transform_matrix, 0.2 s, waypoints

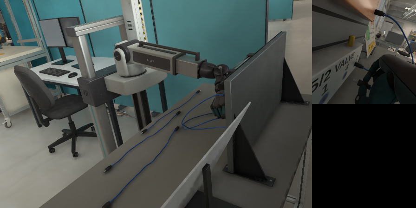R 743 -79 57, 43 -17 -89, 17 -95 26, 0, tips 19 36 104, 19 58 104, 7 32 70, -8 29 64, -17 31 57. Base. Camera 1226 -866 592, -69 59 -42, 69 71 -15
matrix: 0.888 0.167 0.428 0.743 0.259 -0.952 -0.165 -0.079 0.380 0.257 -0.889 0.057; gripper: 0.000; thumb: 0.019 0.036 0.104; index: 0.019 0.058 0.104; middle: 0.007 0.032 0.070; ring: -0.008 0.029 0.064; little: -0.017 0.031 0.057
base: 0.000 0.000 0.000

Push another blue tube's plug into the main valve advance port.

matrix: 0.889 0.167 0.426 0.743 0.258 -0.952 -0.166 -0.078 0.378 0.257 -0.889 0.057; thumb: 0.019 0.039 0.102; index: 0.020 0.052 0.102; middle: 0.007 0.033 0.072; ring: -0.009 0.029 0.064; little: -0.016 0.031 0.059
